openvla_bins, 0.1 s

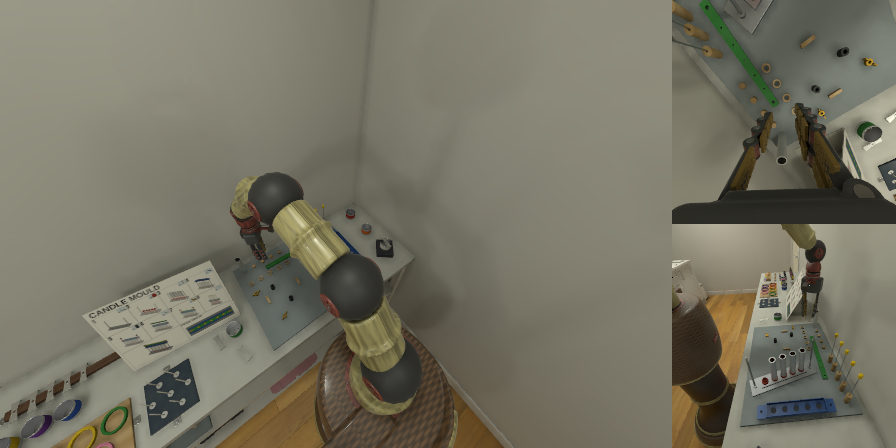R -336 129 1023, 1 65 76, 10 75 -65, 36. Base. Camera 1057, 0 -65 -76

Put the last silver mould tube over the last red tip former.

109 129 129 128 128 128 70 128 128 128
